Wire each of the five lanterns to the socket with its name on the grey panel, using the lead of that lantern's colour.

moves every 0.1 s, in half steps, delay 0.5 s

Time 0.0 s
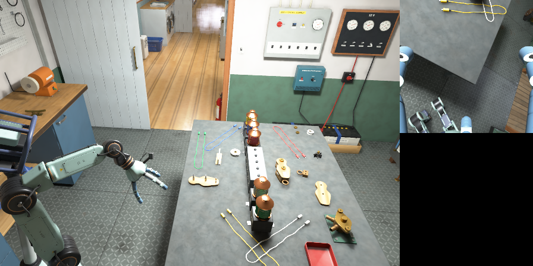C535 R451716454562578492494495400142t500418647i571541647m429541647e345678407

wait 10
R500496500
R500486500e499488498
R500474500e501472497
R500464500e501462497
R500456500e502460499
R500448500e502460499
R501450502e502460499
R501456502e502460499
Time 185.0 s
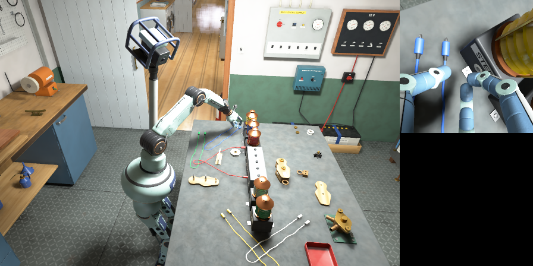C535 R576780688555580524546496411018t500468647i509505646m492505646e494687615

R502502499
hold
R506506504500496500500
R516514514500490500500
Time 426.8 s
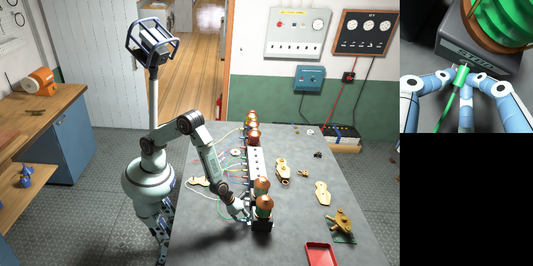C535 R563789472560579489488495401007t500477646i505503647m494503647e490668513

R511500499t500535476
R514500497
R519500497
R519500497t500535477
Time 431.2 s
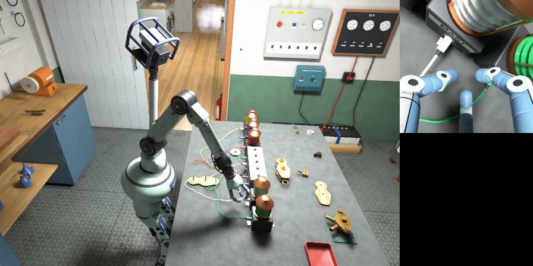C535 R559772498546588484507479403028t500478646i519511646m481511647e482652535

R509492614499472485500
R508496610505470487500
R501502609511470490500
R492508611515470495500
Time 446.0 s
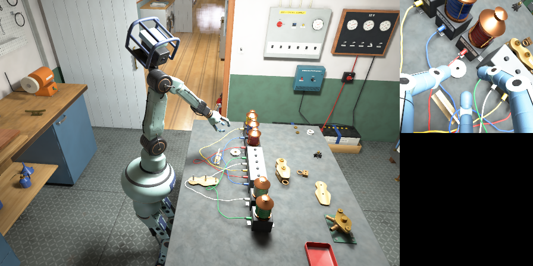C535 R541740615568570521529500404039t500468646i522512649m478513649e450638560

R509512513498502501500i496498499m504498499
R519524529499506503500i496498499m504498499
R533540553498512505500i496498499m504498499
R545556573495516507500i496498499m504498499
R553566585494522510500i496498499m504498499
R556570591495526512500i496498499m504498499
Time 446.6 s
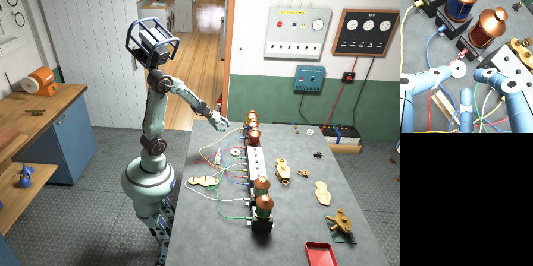C535 R542740616568571521529500404031t500469646i516510648m482510649e451638561

R556572591496526511500i497498499m504498499
R560574584496526511500m503498499
R563578569498522510500
R565580550499518507500
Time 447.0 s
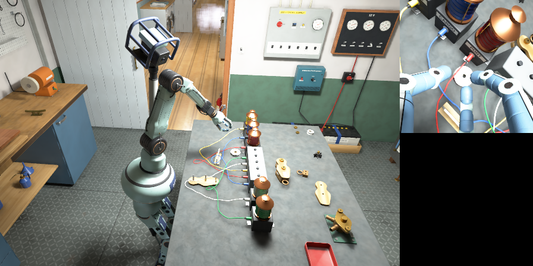C535 R550750628566574511519498402024t500469646i512507647m487508648e463643573

R555570526500510504500
R543554510
R531536500
R523526497
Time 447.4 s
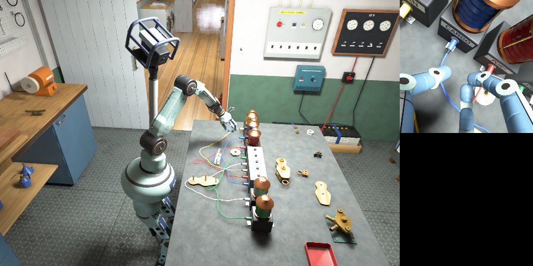C535 R563766647559580495499495400019t500468646i509505647m491506647e481659596

R513516498
hold
hold
R499498498
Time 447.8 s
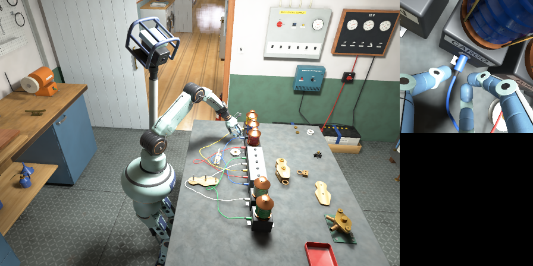C535 R573780652556582491492494400018t500469646i508505646m491505647e492676607

R502500499
R506506499
R510514497
R511516499
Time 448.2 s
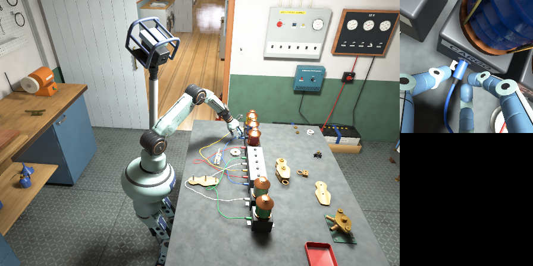C535 R576783652557582491493495400018t500469646i508505646m491505647e494679608

R507516501
R504516500
R503512501
R501508502
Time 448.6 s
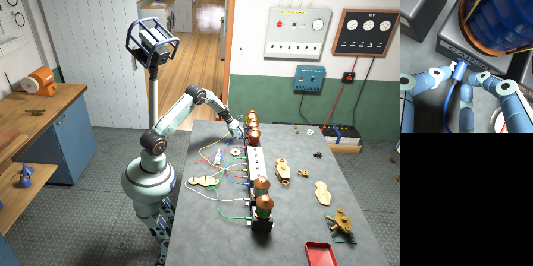C535 R576784652557582492493495400018t500469646i508505646m491505647e495679608

hold
R500500500
hold
Rt500505500i496497500m504497500
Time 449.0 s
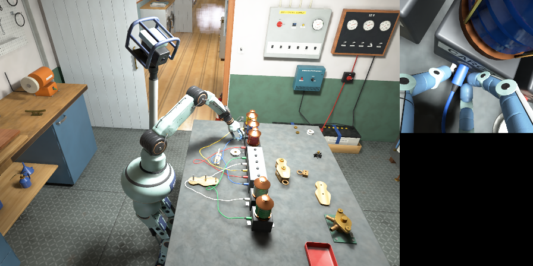C535 R578787652557582492493495400018t500469646i508505646m491505647e496682608

R500498500
Rm504497500
Rt500505500i497498499m504498499
R501500502t500505500i497499499m502500499
Ri498500499
Rt500506498i490495494m511494494
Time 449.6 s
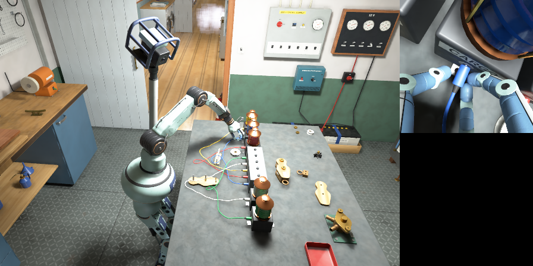C535 R578788652557582492493495400017t500469646i508505647m492505647e497683609

Rt500518491i475486481m526485480
Rt500528483i465479465m537479464
Rt500531481i463479460m538478459
Ri463479461
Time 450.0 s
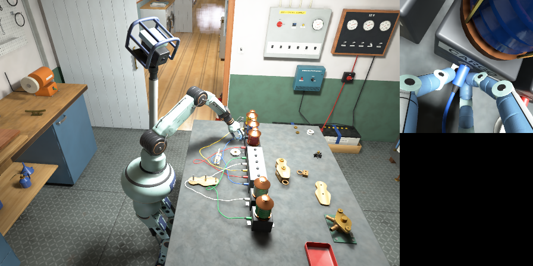C535 R578788652557582492493495400010t500475647i507503647m493504648e497683609

Rm538479460
hold
Rt500532480i461478456m540477455
R502500499t500534477i459477451m541477450
R506500499t500535476m542476449
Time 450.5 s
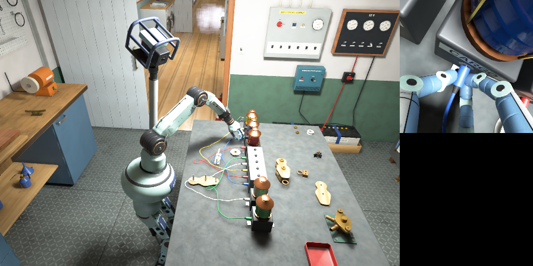C535 R578788652557582492493495400005t500478645i505502646m495502647e497683609

R511500499i459477450
R515500499
R517500498t500534477
R517500498
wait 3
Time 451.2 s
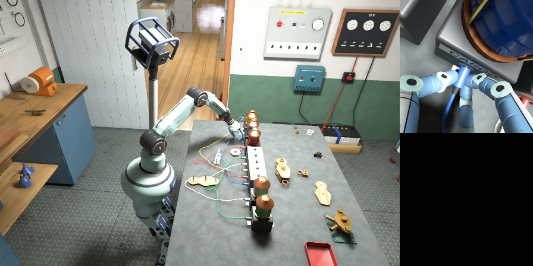C535 R579788653557582492493495400005t500479645i504502646m495502647e497683609

R510500497
R505500497
R502500499
R499500498i460477451
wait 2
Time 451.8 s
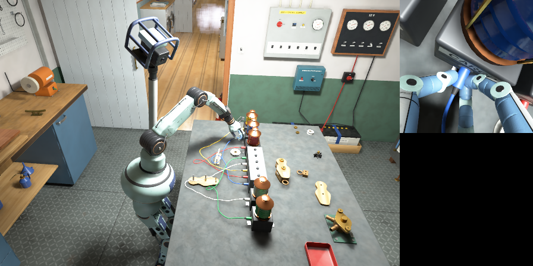C535 R579788653556582492493495400005t500479645i503502646m494502647e497684609

Rt500518490i471483472m532483470
Rt500484500i505503501m498502500
Rt500479499m497503500
Rt500479498
